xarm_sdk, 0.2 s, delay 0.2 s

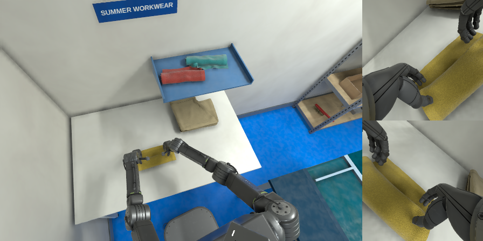R 594 -7 41, -26 16 -95, 97 2 -26, 35, tips 12 16 105, 18 63 106, 3 63 106, -12 64 103, -24 64 93. L 615 162 42, -27 -3 -96, -95 20 26, 35, tips 12 -15 105, 18 -63 106, 3 -63 106, -11 -62 104, -24 -64 93. Base. Camera 232 129 1214, 40 -24 -88, -42 -91 6
right.set_servo_cartesian([594.4, -6.7, 41.0, -164.8, -9.3, 88.6])
right.set_gripper_position(370)
right.move_thumb(12.5, 15.5, 104.6)
right.move_index(17.6, 63.1, 105.8)
right.move_middle(3.2, 63.3, 105.6)
right.move_ring(-12.2, 64.0, 103.2)
right.move_little(-24.5, 63.9, 92.9)
left.set_servo_cartesian([615.1, 162.0, 42.3, 165.1, -4.7, -100.6])
left.set_gripper_position(373)
left.move_thumb(12.4, -15.1, 104.9)
left.move_index(17.7, -62.8, 106.3)
left.move_middle(3.2, -63.3, 105.8)
left.move_ring(-11.2, -62.2, 103.8)
left.move_little(-24.3, -63.6, 92.8)
base.move(0.0, 0.0, 0.0)

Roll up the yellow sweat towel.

right.set_servo_cartesian([603.4, -7.2, 42.4, -167.3, -8.8, 89.0])
right.set_gripper_position(450)
right.move_thumb(12.7, 10.8, 104.7)
right.move_index(17.7, 66.4, 105.2)
right.move_middle(3.3, 66.8, 105.4)
right.move_ring(-10.5, 67.2, 102.5)
right.move_little(-23.5, 68.9, 91.9)
left.set_servo_cartesian([623.7, 160.8, 42.6, 167.6, -4.3, -100.9])
left.set_gripper_position(458)
left.move_thumb(12.4, -11.2, 104.8)
left.move_index(17.7, -66.8, 105.3)
left.move_middle(3.2, -65.9, 105.8)
left.move_ring(-10.2, -67.2, 101.8)
left.move_little(-23.3, -68.6, 91.8)
base.move(0.1, -0.2, 0.0)
